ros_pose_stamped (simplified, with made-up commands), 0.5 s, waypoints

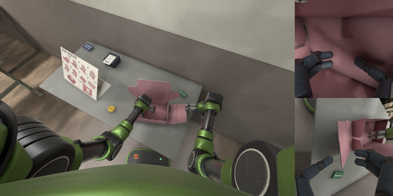R 458 -262 126, 7 57 -82, 1 82 58, 46, tips 0 -32 129, 12 31 130, -12 31 131. L 472 25 17, 9 -41 -91, 8 91 -40, 46, tips 0 32 129, 12 -31 131, -12 -31 131. Base. Camera 92 4 971, 46 4 -89, 9 -100 0
right_pose: {position: {x: 0.4584, y: -0.2621, z: 0.1258}, orientation: {x: 0.013, y: 0.953, z: 0.302, w: 0.030}}
right_gripper: {position: 0.0462}
right_thumb: {thumb_x: 0.0000, thumb_y: -0.0323, thumb_z: 0.1292}
right_index: {index_x: 0.0115, index_y: 0.0310, index_z: 0.1304}
right_middle: {middle_x: -0.0115, middle_y: 0.0310, middle_z: 0.1305}
left_pose: {position: {x: 0.4719, y: 0.0250, z: 0.0171}, orientation: {x: 0.029, y: 0.976, z: -0.208, w: 0.051}}
left_gripper: {position: 0.0460}
left_thumb: {thumb_x: 0.0000, thumb_y: 0.0319, thumb_z: 0.1295}
left_index: {index_x: 0.0115, index_y: -0.0311, index_z: 0.1308}
left_middle: {middle_x: -0.0115, middle_y: -0.0314, middle_z: 0.1307}
base: {forward: 0.0000, left: 0.0000, turn_left: 0.000}

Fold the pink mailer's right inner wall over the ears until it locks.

right_pose: {position: {x: 0.4585, y: -0.2760, z: 0.1167}, orientation: {x: 0.012, y: 0.958, z: 0.284, w: 0.030}}
right_thumb: {thumb_x: 0.0000, thumb_y: -0.0322, thumb_z: 0.1289}
right_index: {index_x: 0.0115, index_y: 0.0310, index_z: 0.1310}
right_middle: {middle_x: -0.0115, middle_y: 0.0314, middle_z: 0.1307}
left_pose: {position: {x: 0.4701, y: 0.0264, z: 0.0072}, orientation: {x: 0.030, y: 0.975, z: -0.217, w: 0.048}}
left_gripper: {position: 0.0626}
left_thumb: {thumb_x: 0.0000, thumb_y: 0.0526, thumb_z: 0.1344}
left_index: {index_x: 0.0115, index_y: -0.0308, index_z: 0.1308}
left_middle: {middle_x: -0.0115, middle_y: -0.0322, middle_z: 0.1305}
base: {forward: 0.0001, left: 0.0000, turn_left: 0.000}
